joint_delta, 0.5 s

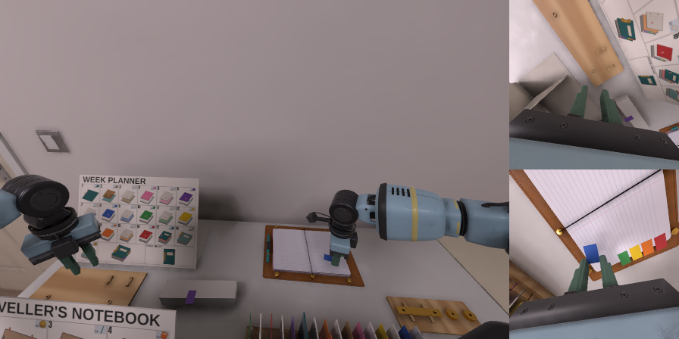R joints 103 63 -102 102 81 -77 -11, 456 -388 62, -4 -7 -100, 78 -62 2, 21. L joints 118 41 -103 83 96 -82 62, 566 277 174, 0 0 -100, 37 -93 0, 24. Torso joints 456. Base. Camera 169 -28 598, 83 -27 -49, -31 -95 0

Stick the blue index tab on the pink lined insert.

R497535466426502544236498 L502501501501500499500500 T499 B500500500
